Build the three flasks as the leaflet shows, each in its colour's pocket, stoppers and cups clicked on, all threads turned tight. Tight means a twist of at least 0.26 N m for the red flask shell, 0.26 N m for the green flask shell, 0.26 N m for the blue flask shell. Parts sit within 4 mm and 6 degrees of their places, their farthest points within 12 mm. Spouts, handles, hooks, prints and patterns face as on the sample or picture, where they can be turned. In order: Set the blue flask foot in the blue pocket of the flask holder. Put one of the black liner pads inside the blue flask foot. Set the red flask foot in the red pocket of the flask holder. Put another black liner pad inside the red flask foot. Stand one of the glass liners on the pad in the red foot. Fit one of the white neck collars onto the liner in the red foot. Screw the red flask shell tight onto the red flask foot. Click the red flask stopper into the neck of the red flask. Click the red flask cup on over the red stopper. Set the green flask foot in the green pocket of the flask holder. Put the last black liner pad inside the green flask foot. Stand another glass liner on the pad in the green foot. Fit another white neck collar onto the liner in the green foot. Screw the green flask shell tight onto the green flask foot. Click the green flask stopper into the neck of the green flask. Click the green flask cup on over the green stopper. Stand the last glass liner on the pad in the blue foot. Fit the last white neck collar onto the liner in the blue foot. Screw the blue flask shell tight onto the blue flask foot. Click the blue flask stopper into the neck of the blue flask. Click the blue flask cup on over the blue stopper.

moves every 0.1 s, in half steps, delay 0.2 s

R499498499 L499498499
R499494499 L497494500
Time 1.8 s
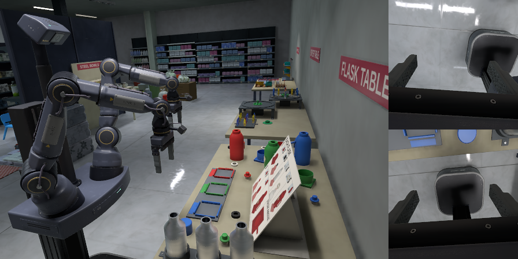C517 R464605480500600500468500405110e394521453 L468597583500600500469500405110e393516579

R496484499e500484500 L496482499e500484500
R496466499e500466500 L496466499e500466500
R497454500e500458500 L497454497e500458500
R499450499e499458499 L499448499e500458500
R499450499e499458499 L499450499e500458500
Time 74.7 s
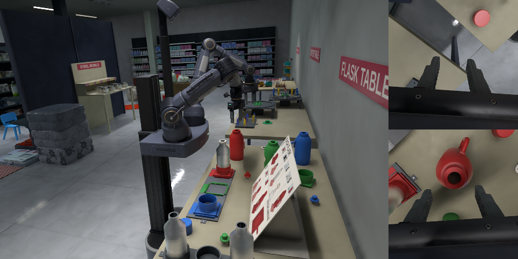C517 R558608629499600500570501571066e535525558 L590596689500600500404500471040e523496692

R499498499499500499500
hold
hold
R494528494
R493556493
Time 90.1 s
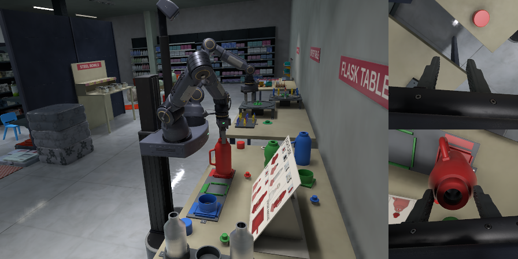C517 R530619574500600501477499597061e503516515 L590595689500600500404500471040e523496693

hold
hold
hold
R499500499501500499483
hold
hold
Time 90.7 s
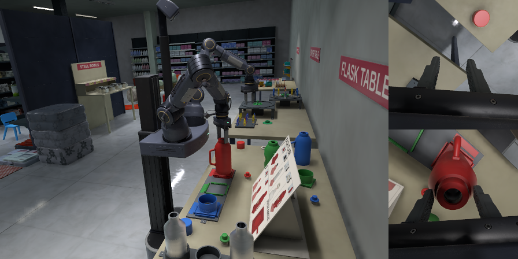C517 R530619574499600501459499591061e503517514 L590595689500600500404500471040e523496692

hold
hold
hold
R497498500499500499493
hold
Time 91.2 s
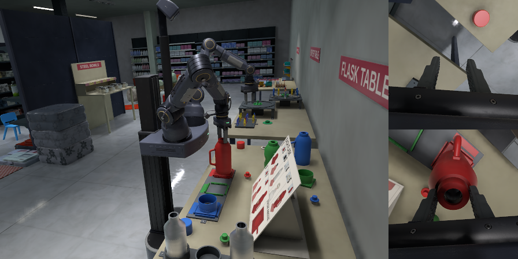C517 R530619574500600501459499591048e503517514 L590595689500600500404500471040e523496692

R497500500500516500500
R499500499500542500504
R499500499499570501500e500488514
R497500500499594501500
R497500500497606500500
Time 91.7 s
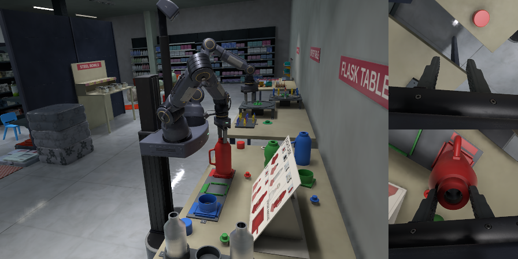C517 R530619574500600501479499598048e503515516 L590595689500600500404500471040e523496692

R497500500499608501500
R499500499499610501500
R497500500499608501500e497482523
R497500500499608501500
R497500500499610501500
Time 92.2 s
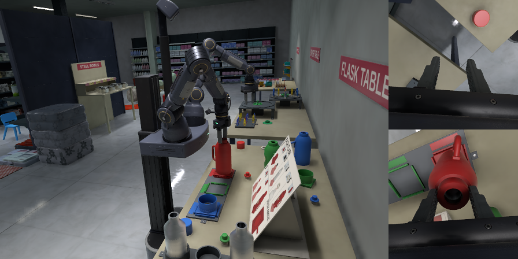C517 R530619574501600500571499571048e501508523 L590595689500600500404500471040e523497692

R497500500500612503500
R496500499501608501500
R496500499501610501500
R497500500500610503500
R497500500500610503500e502490518
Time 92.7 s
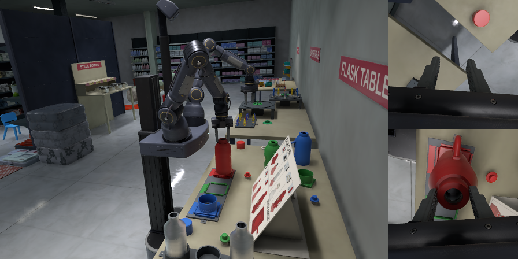C517 R530619574501600500597499475048e499502531 L590595689500600500404500471040e523497692

R496500499501608501500
R496500499501608501500
R497500500501610501500
R496500501501608501500
R496500501501608501500
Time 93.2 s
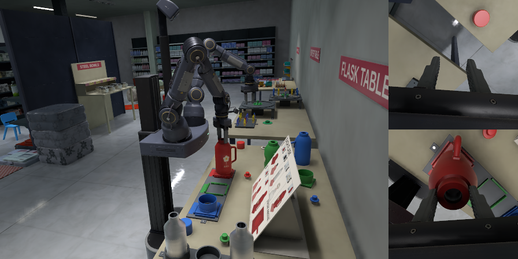C517 R530619574500600499528499404048e498499538 L590595689500600500404500471040e523497692

R497500500501610501500
R497500500503612500500
R497500500501608499500
R497500500501608499500e496492521
R497500500501608499500
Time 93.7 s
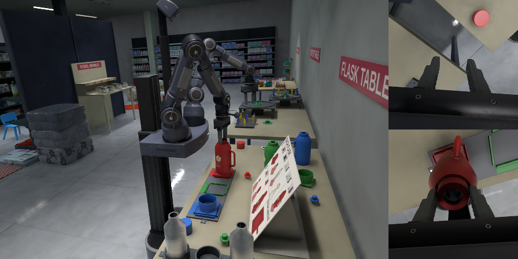C517 R530619574499600499431499427048e497495546 L590596689500600500404500471040e523497692

R497500500501610499500
R499500501501608499500
R499500501501608499500
R500500500500600500500
R499500499500580500500
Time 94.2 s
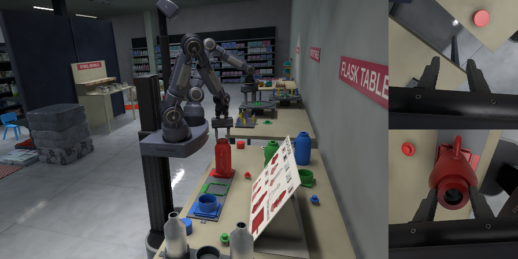C517 R530619574499600500402499522048e496493554 L590596689500600500404500471040e523497692

R497500500500554497500
R497500500499526499500
hold
hold
hold
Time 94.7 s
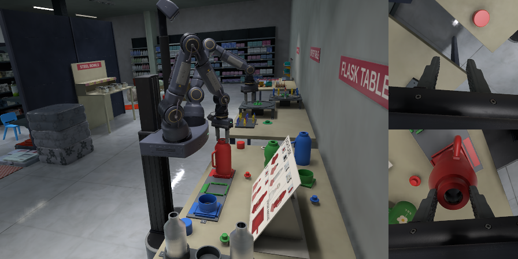C517 R530619574499600500427499568048e495492558 L590595689500600500404500471040e523497692

R499500499499500499513
hold
hold
hold
hold
hold
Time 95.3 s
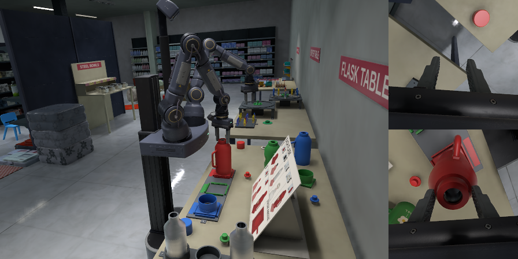C517 R530620574500600500427500568061e495492559 L590596689500600500404500471040e523497692

R497498500501484499500
R497498500500458500500
R497498497500430500500
R499500499500408500500
R499500499500396500500
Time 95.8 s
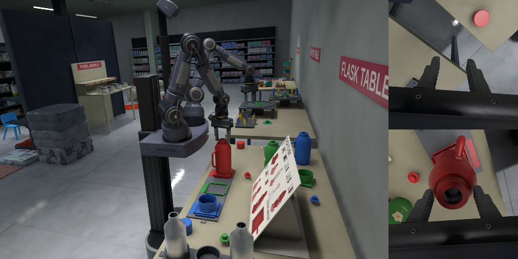C517 R530619574500600500414500551061e495493556 L590595689500600500404500471040e523497692

R497500500500390500500
R497498500500392500500
R497498500500392500500
R499500499500392500500
R499500499500392500500e508514463
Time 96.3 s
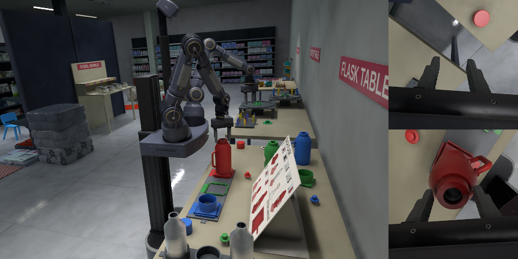C517 R530619574500600500411500455061e497495548 L590596689500600500404500471040e523497692

R499500499500392500500
R497500497500392500500
R496498499500390500500
R497498500500392500500
R497500500500392500500
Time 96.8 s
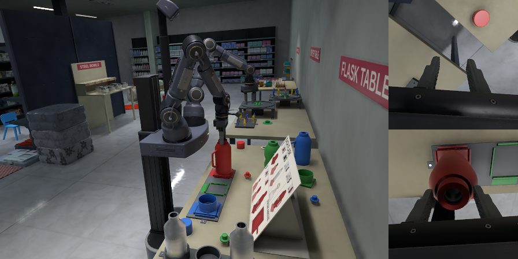C517 R530620574500600499493499400061e498498539 L590596689500600500404500471040e523497692

R499500499500392500500
R499500499500392500500
R499498499500392500500
R497498500500392500500e508520469
R497500500500392500500
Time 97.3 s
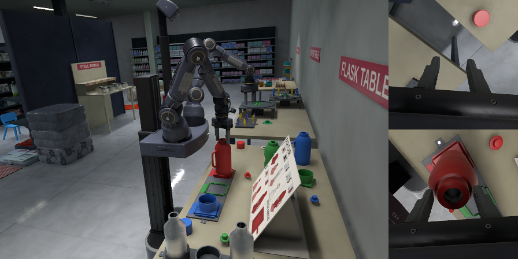C517 R530620574500600500582500443061e500502532 L590595689500600500404500471040e523497692

R497500500500392500500
R497500500500390500500
R497500500500392500500
R500498500501392499500
R499498499501390499500
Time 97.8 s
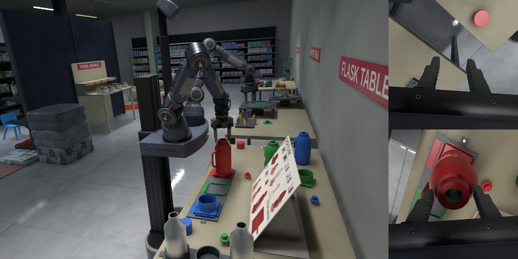C517 R530620574500600500591500541061e502507525 L590596689500600500404500471040e523496692

R499500499500392500500e508526472
R497500500500390500500
R497500500500388500500
R497500500500398500500
R497500500501416499500
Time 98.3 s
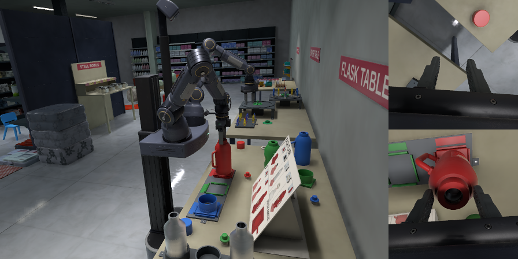C517 R530619574500600500512500599061e503514518 L590596689500600500404500471040e523497692

R499498499501444499500
hold
hold
R497500500500500500500
hold
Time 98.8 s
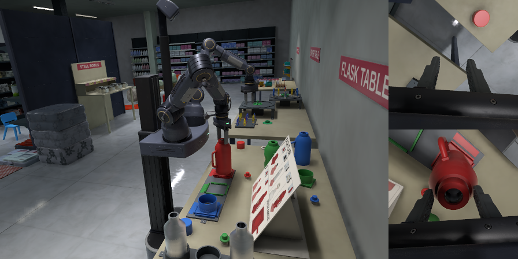C517 R530619574500600501459499591061e504516515 L590595689500600500404500471040e523496692

hold
R497498500500500500480
hold
hold
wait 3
R500500500499520499500e504502501
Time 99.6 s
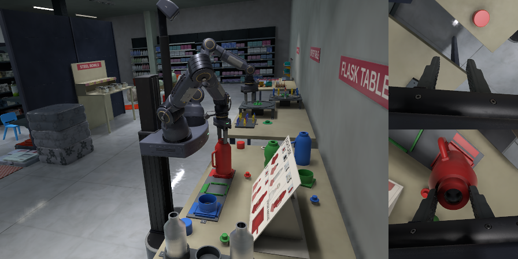C517 R530619574500600501459499591048e504516515 L590595689500600500404500471040e523497692

R500500500499552499490
R499500499499580499500
R499500499499598499500
R499500499497610500500
R499500499499610501500
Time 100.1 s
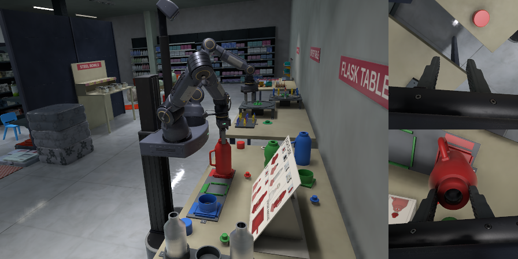C517 R530620574500600501512499599048e503513518 L590595689500600500404500471040e523496692

R499500499499608501500
R497500500499608501500
R496500499499608501500e499484524
R496500499499610501500
R496500499499610501500
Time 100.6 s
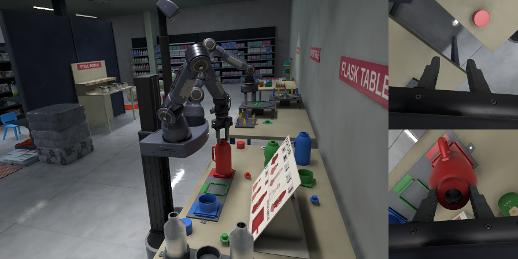C517 R530620574501600500591499541048e501507525 L590596689500600500404500471040e523496692

R497500500500610503500
R497500500500612503500
R496500499501610501500
R496500499501612501500
R497500500501610501500e499492518
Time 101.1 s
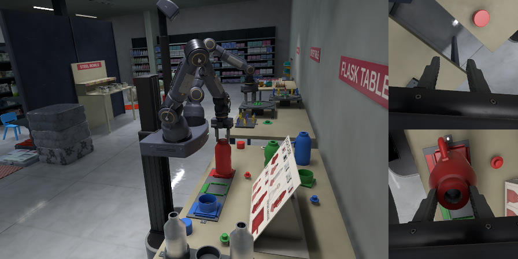C517 R530620574501600499582499442048e500501533 L590596689500600500404500471040e523496692

R497500500501608501500
R497500500501612501500
R496500501501610501500
R496500501501608501500
R497500500503608500500
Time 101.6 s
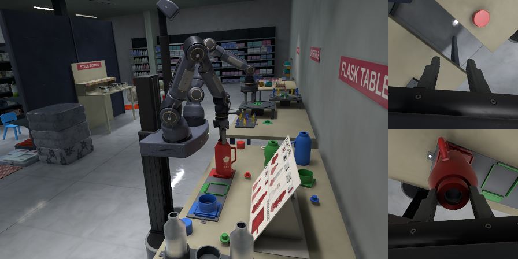C517 R530620574500600499491499400048e499498540 L590595689500600500404500471040e523497692

R497500500503608500500
R496500501501608499500
R497500503501610499500
R499500501501600499500
R499500501501578499500e499496513
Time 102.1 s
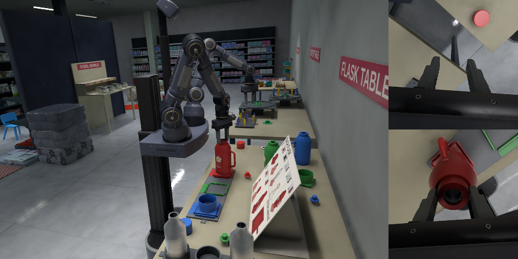C517 R530620574500600499410499457048e497495549 L590595689500600500404500471040e523496692

R499500501501556499500
R499500499501542499500
R499500499501528499500
R499500501501516499500
R499500501501512499500
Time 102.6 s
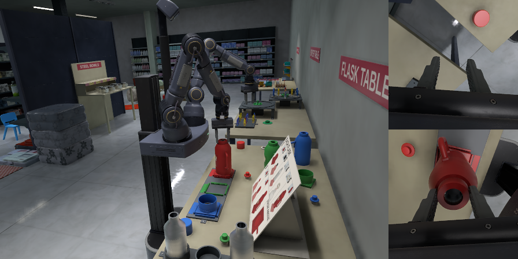C517 R530620574499600500400499505048e497494552 L590596689500600500404500471040e523496692

R499500501501510499500
R499500501501510499500
R499500501501510499500
R499500501501510499500
R499500501501510499500
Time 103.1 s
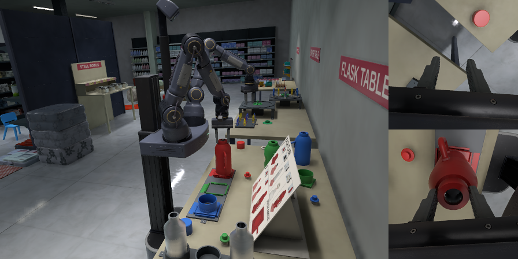C517 R530620574499600499401499512048e497494553 L590595689500600500404500471040e523496692

R497500500500500500500
hold
hold
hold
hold
R497500500500500500512
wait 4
R499498499
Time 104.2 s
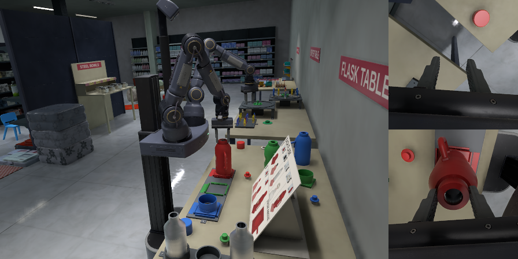C517 R530620574499600499401499512057e497494553 L590596689500600500404500471040e523496692

hold
hold
hold
R499500499500500500483
hold
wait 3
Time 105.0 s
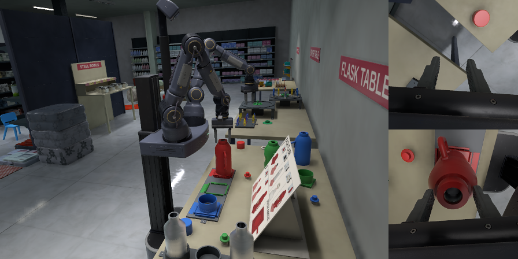C517 R530620574499600499401499512053e497494553 L590596689500600500404500471040e523496692

R497498500500500500491
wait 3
R499498499501472499500
R499500499501440499500
R499498499501416499500
R497498500501396499500
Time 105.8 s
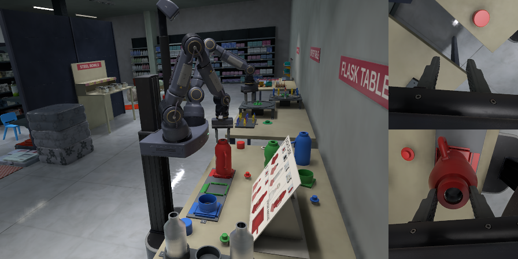C517 R530620574499600499400499499048e497494552 L590595689500600500404500471040e523496692

R499498501501390499500
R499498501501390499500
R499498499503390500500
R497498500503390500500e504516459
R499498501503390500500
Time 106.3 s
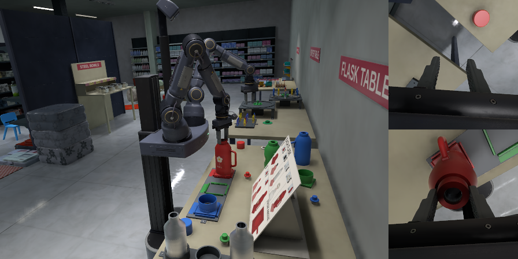C517 R530620574500600499444499417048e498497544 L590595689500600500404500471040e523496692

R499498501503392500500
R497498500503392500500
R497498500503392500500
R496498501501390501500
R497498503501388501500
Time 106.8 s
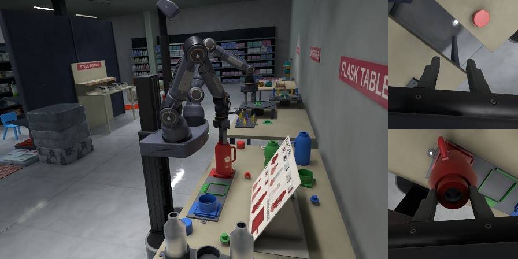C517 R530620574501600499542499409048e499500535 L590595689500600500404500471040e523497692

R497498500501392501500
R497500500501392501500
R497500500500392503500e511524466
R497498500500390503500
R496500499500390503500
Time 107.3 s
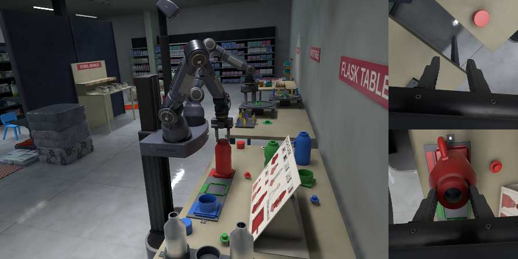C517 R530620574501600500600499490048e501505528 L590595689500600500404500471040e523496692

R496500499499388501500
R496500499499392501500
R496500499499390501500
R496500499499392501500e511528472
R496500499499392501500
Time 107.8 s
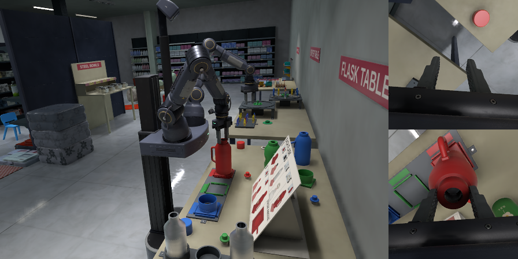C517 R530619574500600500559500580048e502511521 L590596689500600500404500471040e523497692

R499500499499408501500
R499500499499428499500
R497500500499458499500
hold
hold
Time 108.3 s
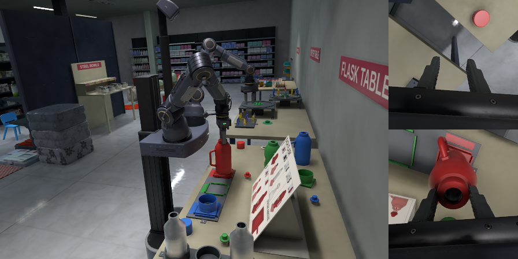C517 R530619574500600501481499598048e504516515 L590595689500600500404500471040e523496692

R499500499499500499513
hold
hold
hold
hold
hold
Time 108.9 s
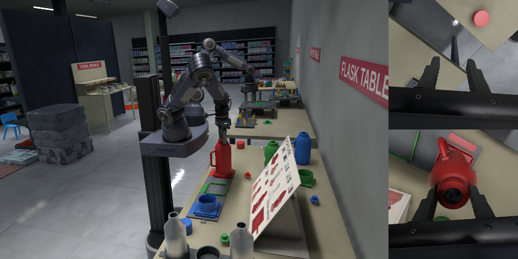C517 R530619574500600500479500598061e504516516 L590596689500600500404500471040e523497692

hold
hold
R497498500500518500500
R497498500500542500500
R497500500500572500500
R499500499500594500500
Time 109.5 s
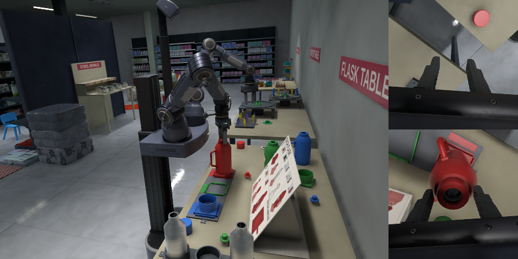C517 R530619574500600500488500599061e504514517 L590595689500600500404500471040e523496692

R499498499500604500500e495480520
R497498500500610500500
R497498500500610500500
R497498500500608500500
R500498500500612500500
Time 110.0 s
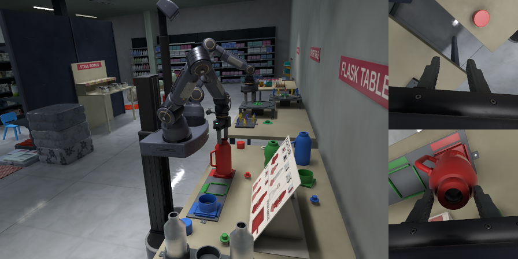C517 R530619574500600500571500570061e502508523 L590595689500600500404500471040e523496692

R499500501500610500500
R497500500500608500500e496486521
R496500499500610500500
R499500499500612500500
R499498499500608500500
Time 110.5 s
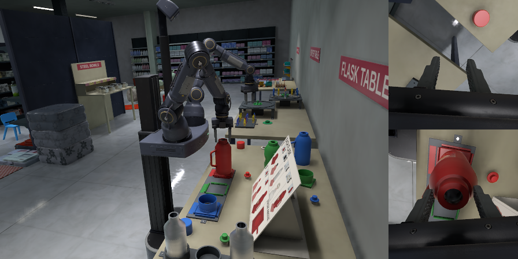C517 R530619574500600500596500474061e500503530 L590596689500600500404500471040e523496692

R497498500500608500500
R497500500500608500500
R499500499500608500500
R499498499500608500500
R497498500500610500500e496490521
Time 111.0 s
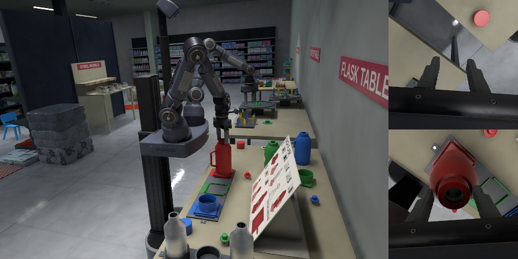C517 R530620574500600500527500404061e499499538 L590595689500600500404500471040e523496692

R497498500500610500500
R497500500500610500500
R497500500500610500500
R499500499500608500500
R499498499500610500500
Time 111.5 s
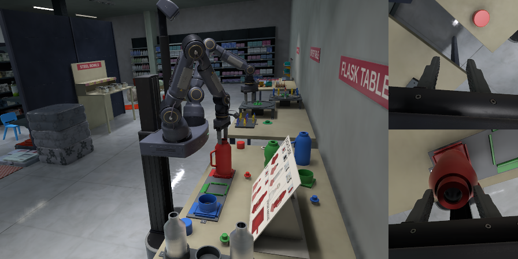C517 R530619574500600500431500428061e497496545 L590595689500600500404500471040e523496692

R497498500500608500500
R497498500500608500500
R499500499500606500500
R499500499499604499500e498494528
R497500500499582499500
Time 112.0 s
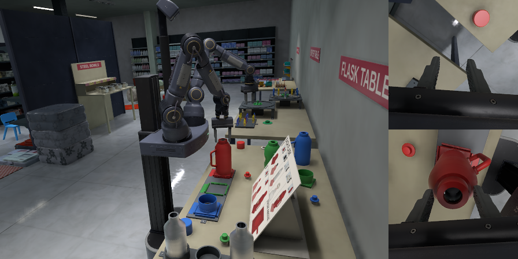C517 R530619574500600500403500522061e496493555 L590596689500600500404500471040e523496692

R497500500500554500500e496496530
R499498499500528500500
R499498499
hold
hold
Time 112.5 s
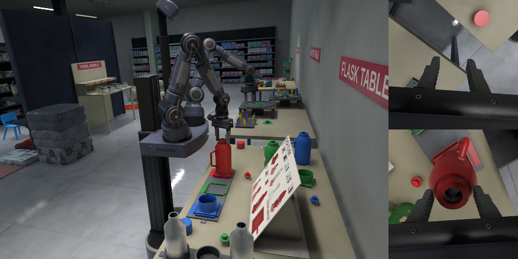C517 R530619574500600500429500571061e495492560 L590596689500600500404500471040e523497692

hold
R497498500500500500481
hold
hold
R499500499
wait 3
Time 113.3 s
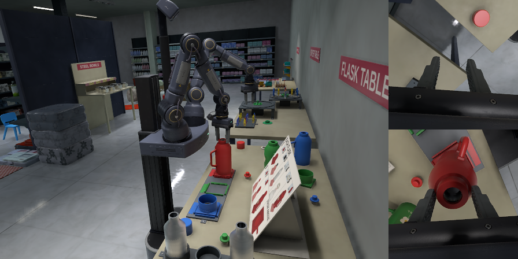C517 R530619574500600500429500570049e495492560 L590596689500600500404500471040e523497692

hold
R497500500501464499490
R497500500501426499500
R497500500501404499500
R497500500501394499500
R497498500501394499500
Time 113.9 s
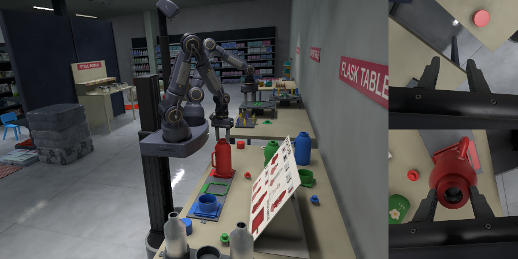C517 R530619574500600500408500540049e496493556 L590596689500600500404500471040e523497692

R497498500501390499500
R499500499500390500500
R499500499501390501500
R499498499501392501500
R497498500500390500500
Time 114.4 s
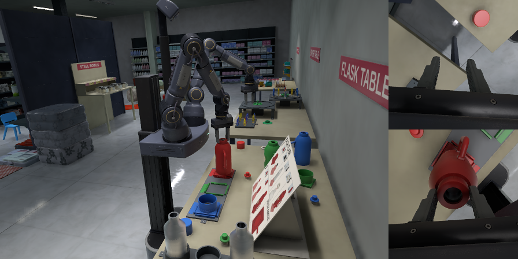C517 R530619574500600500418500443049e497495547 L590595689500600500404500471040e523497692

R497500500500392500500
R497500500500390500500e508514463
R497498500501390501500
R499500499501392501500
R497500500501390501500
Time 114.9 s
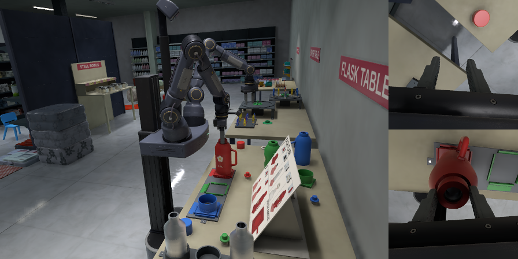C517 R530619574500600500508500400049e498498538 L590595689500600500404500471040e523497692

R497500500500390500500
R497500500500390500500
R497500500501392501500
R497500500500392500500
R497500500500392500500
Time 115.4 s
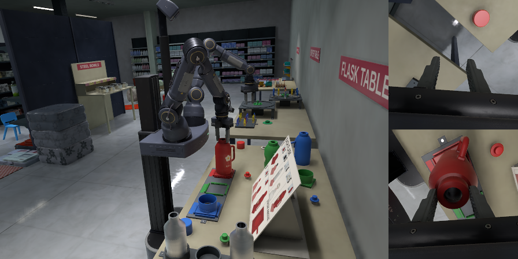C517 R530619574500600500590500456049e499502531 L590596689500600500404500471040e523497692

R497500500500392500500
R497500500500390500500e510524470
R497500500500392500500
R497500500500390500500
R497500500500392500500
